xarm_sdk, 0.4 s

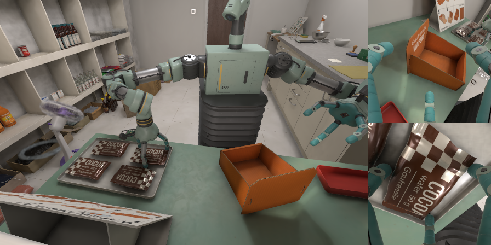R 388 -380 19, 0 0 -100, -99 10 0, 125, tips 0 -71 147, 61 35 147, -60 35 147. L 487 186 205, 46 -82 -34, -55 -56 62, 119, tips 0 68 147, 59 -34 147, -58 -34 147. Base. Camera 910 -205 527, -82 -5 -56, -4 100 -3
right.set_servo_cartesian([387.8, -379.8, 18.6, 179.8, 0.2, -96.0])
right.set_gripper_position(745)
right.move_thumb(0.0, -70.6, 146.6)
right.move_index(61.2, 35.3, 146.8)
right.move_middle(-60.2, 34.9, 147.1)
left.set_servo_cartesian([486.8, 185.8, 205.1, 118.6, -45.0, 8.3])
left.set_gripper_position(715)
left.move_thumb(0.0, 67.7, 146.8)
left.move_index(59.0, -33.9, 146.8)
left.move_middle(-58.5, -33.7, 146.7)
base.move(0.0, 0.0, 0.0)

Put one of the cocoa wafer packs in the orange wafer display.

right.set_servo_cartesian([387.5, -379.7, 18.3, 179.8, 0.2, -96.0])
right.set_gripper_position(606)
right.move_thumb(0.0, -57.6, 146.6)
right.move_index(51.2, 29.3, 146.8)
right.move_middle(-51.2, 29.9, 147.1)
left.set_servo_cartesian([486.7, 185.9, 205.2, 118.6, -45.0, 8.3])
left.set_gripper_position(713)
left.move_thumb(0.0, 68.0, 146.2)
left.move_index(58.5, -33.7, 146.6)
left.move_middle(-58.0, -33.8, 147.2)
base.move(0.0, 0.1, 0.0)
